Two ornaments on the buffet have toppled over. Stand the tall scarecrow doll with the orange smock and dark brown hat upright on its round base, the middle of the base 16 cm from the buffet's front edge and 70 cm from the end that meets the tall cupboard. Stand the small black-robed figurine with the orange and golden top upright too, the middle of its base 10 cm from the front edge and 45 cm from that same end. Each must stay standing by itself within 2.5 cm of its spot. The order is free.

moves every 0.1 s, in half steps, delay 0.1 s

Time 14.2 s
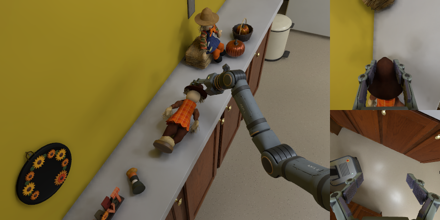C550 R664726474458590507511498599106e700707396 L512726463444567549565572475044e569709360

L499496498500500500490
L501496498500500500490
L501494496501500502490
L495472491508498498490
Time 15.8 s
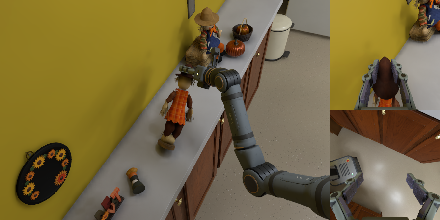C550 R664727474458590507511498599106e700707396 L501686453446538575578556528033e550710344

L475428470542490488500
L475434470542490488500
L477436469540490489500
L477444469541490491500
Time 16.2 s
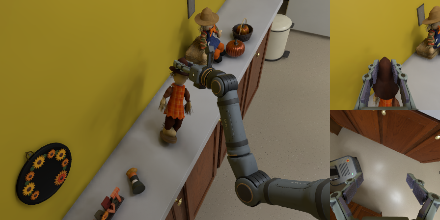C550 R664726474458590507511498599106e700707396 L496675448444523580580539545033e544709337

L477448469541490491500
L475460470542490488500
L475472470542490488500
L477486471539490489500
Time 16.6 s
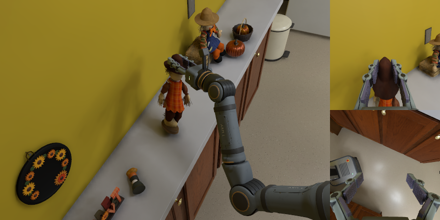C550 R664727474458590507511498599106e700707396 L492667443440507580579520557033e540708330

L480496472535492490500
L485500477527494492500
L491500484517496495500
L497498490510496497500
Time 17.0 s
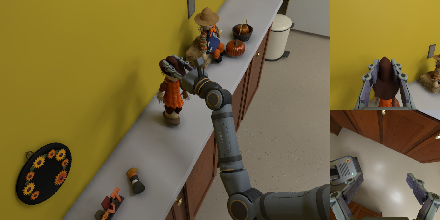C550 R664726474458590507511498599106e700707396 L488667439437494578578503563033e538709324

hold
hold
hold
hold
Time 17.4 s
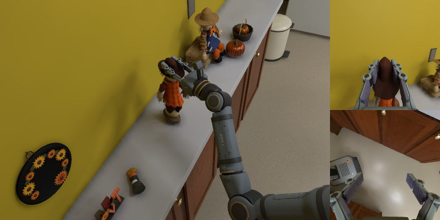C550 R664727474458591507511498599106e700707396 L488667439436493577577501564033e539709325

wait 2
L503494495
L504494493
L504494493
hold
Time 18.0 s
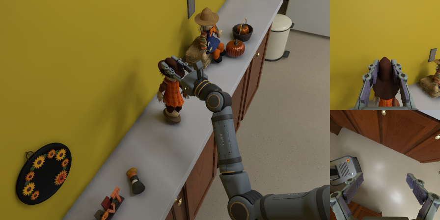C550 R664727474458591507511498599106e700707396 L488667438436493577577501564033e538709324

hold
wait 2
L502500499498500499500
L500504500495500497500
L501508502492500494500
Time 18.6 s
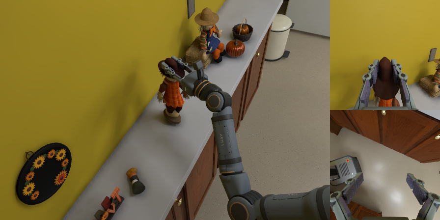C550 R664727474458591507511498599106e700707396 L488667439436495577577501564033e538709324

L502510501492500494500
L502510501
L502512499
L501512498
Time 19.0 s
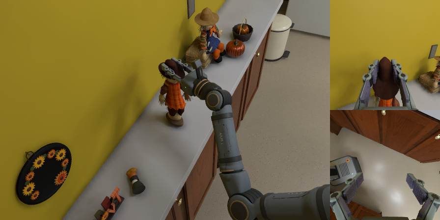C550 R664727474458591507511498599106e700707396 L488669439436499577577501564033e539709325

L503512495
L503512495
L501500498500500500490
L500502500498500499490
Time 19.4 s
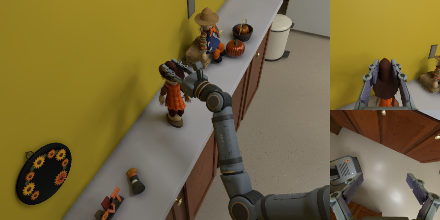C550 R664726473458590507511497599106e700707396 L488670439436498577577502564031e539709325

L499502502498500499490
L498506501
hold
hold
hold
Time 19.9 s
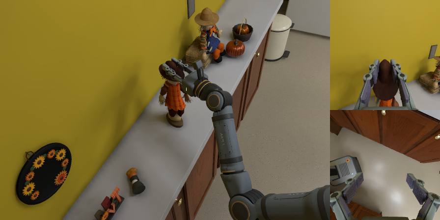C550 R664726474458590507511497599106e700707396 L488669439436498577577502564030e539709325

L498514499497500497500
L496518499495500495500
L493524498
L493526498495500495500
L495526497
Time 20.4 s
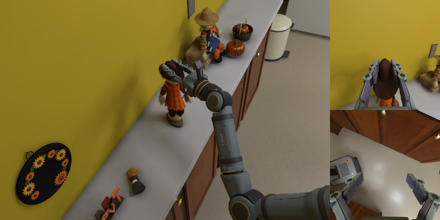C550 R664726474458590507511497599106e700707396 L488670439436499577577502564031e539709325

L498500501500500500500
L496500501497500497500
hold
L499500498499500498500
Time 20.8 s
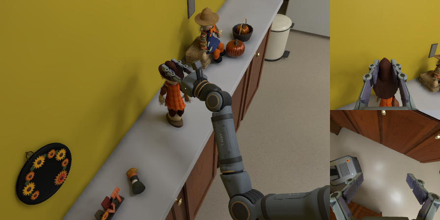C550 R664727474458591507511498599106e700707396 L487670439436500577577502564031e538709325

hold
hold
L499502496499500498540
L499502498497500497540
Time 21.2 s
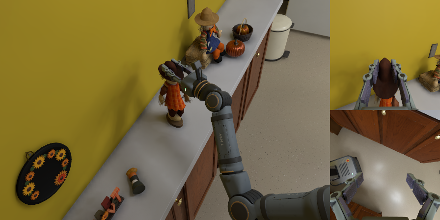C550 R664726474458590507511497599106e700707396 L487670439436500577577502564032e538709325

L499500498497500497540
L501496498498500499540
L501496496500500500540
L503496495500500500534
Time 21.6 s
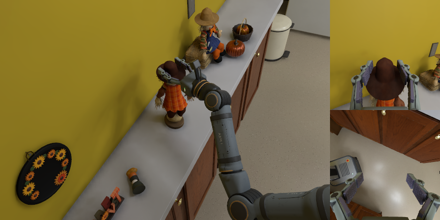C550 R664726474458590507511498599106e700707396 L487670439436502577577502564079e538708325

hold
hold
hold
L511492487
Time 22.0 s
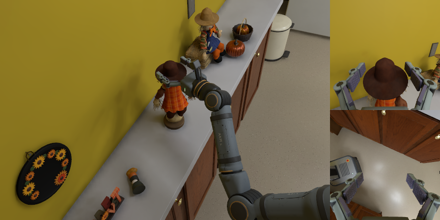C550 R664726474458591507511498599106e700707396 L487670439436502577577502564099e538708325

L523484473
L537474454
L545466446
L543468446
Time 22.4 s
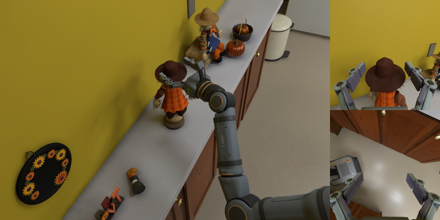C550 R664726474458590507511498599106e700707396 L492667433436502577577502564099e534706318

L539472454
L527482470
L514490484
hold
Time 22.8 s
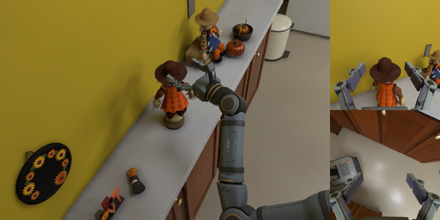C550 R664726474458590507511498599106e700707396 L497664427436502577577502564099e530700311

hold
hold
hold
L494498485502492493500
L484500473504484484500
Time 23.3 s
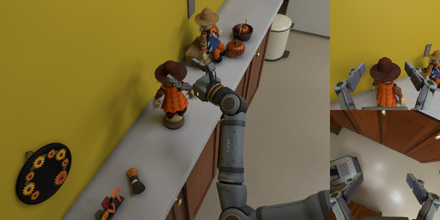C550 R664726474458590507511497599106e700707396 L497664427436502577577501564099e530700311

L474502460506476476500
L468504453508470471500
L465506448510466468500
L462510446510464468500
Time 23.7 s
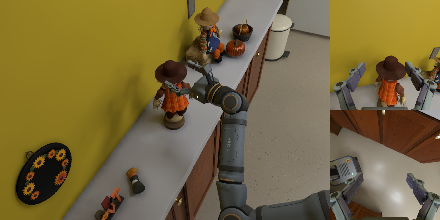C550 R664726474458590507511498599106e700707396 L492664421427509567566489574099e529698312

L462516446510464468500
L462520446510464468500
L462524446509464466500
L462526446509466466500
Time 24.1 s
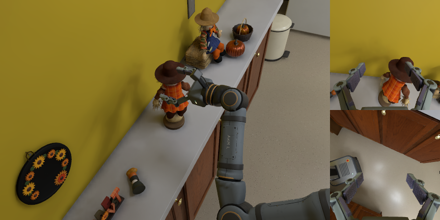C550 R664727474458590507511498599106e700707396 L485668413417521552546473584099e528697313

L463528448510466468500
L465532448510464468500
L465534448510464468500
L467536449510464468500
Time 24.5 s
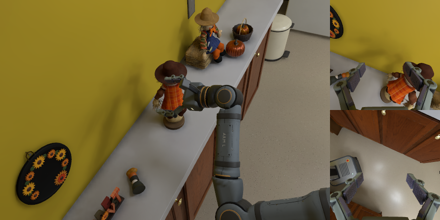C550 R664726474458590507511497599106e700707396 L479673404414535536522461590099e527695314

L467540449510464468500
L468542451510464468494
L468544451510464468500
L468546453508464471489
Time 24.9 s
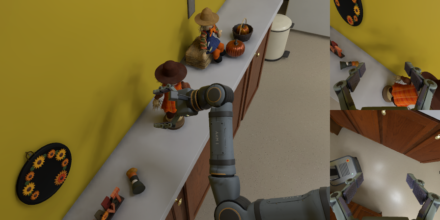C550 R664726474458590507511497599106e700707396 L472680396416550521495454589099e526694315

L471550454508464471500
L471552456510464470500
L472556458510464468500
L472556460510462470500
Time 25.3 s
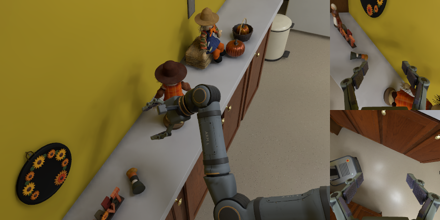C550 R664726474458590507511497599106e700707396 L467689389423563506468453582088e526692316

L473558462508462469500
L475560463508464471500
L476562465508464471500
L476564467508464471500
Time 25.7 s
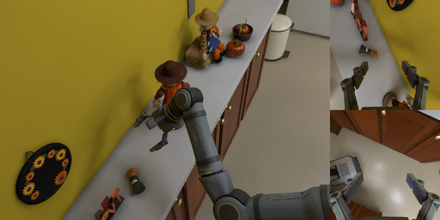C550 R664726474458590507511497599106e700707396 L461700383436577494443457570088e526692319

L475566470508464471500
L473568472506464471500
L472570475506464471500
L473570478506464471500
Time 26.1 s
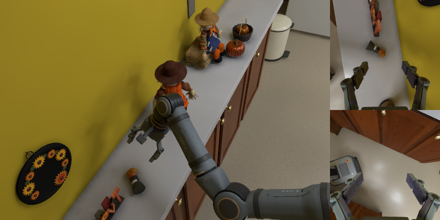C550 R663726474458590507511497599106e700707396 L456712378453587486422467553088e527691325

L478562481506468476500
L484550486503474481500
L491530490
L498510494501494496500
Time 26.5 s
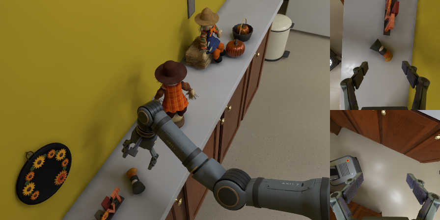C550 R663726474458591507511497599106e700707396 L452723376470594481409479537088e528687333

hold
L503496497
hold
hold
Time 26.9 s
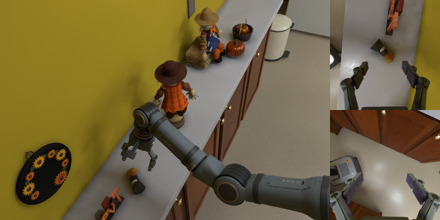C550 R664726474458591507511497599106e700707396 L452724375471594481409479535088e528687334

L493520491
L484542486502498499500
L478564479
L476568482
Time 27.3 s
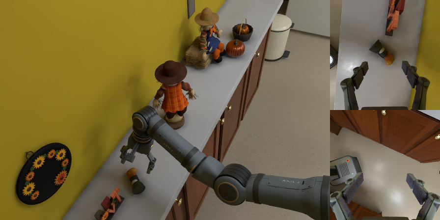C550 R664726474458590507511497599106e700707396 L449730374472594481408480535088e528687334

L481562485
L489548489
L493534490
L495524491
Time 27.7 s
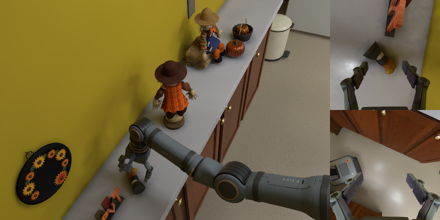C550 R663726474458591507511497599106e700707396 L446740372472594481408480534088e529687335

L498512492501500502500
L501504496
hold
L506496498501500502460
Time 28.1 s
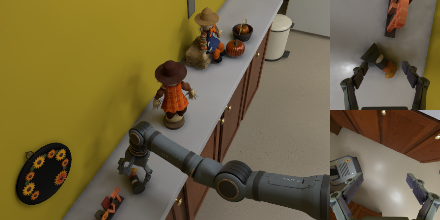C550 R664726474458591507511497599106e700707396 L445742371472594481408479534088e529687336

L506496498500500500460
L505496496500500500460
L503496497500500500460
L503498497500500500460
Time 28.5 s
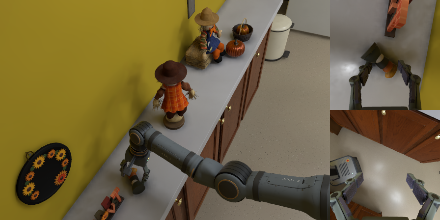C550 R664726474458591507511497599106e700707396 L445742371472594481408479535056e529687336

L503496497500500500460
L505500496500500500490
L505500496500500500490
L505496496500500500490
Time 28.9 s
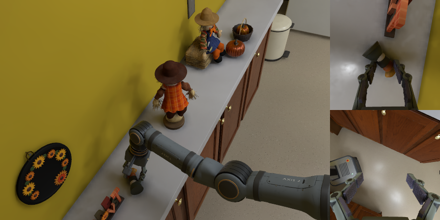C550 R664726474458590507511497599106e700707396 L445741371471594481409479534046e529687335

L505478496
L505460496
L503458497
L505472496
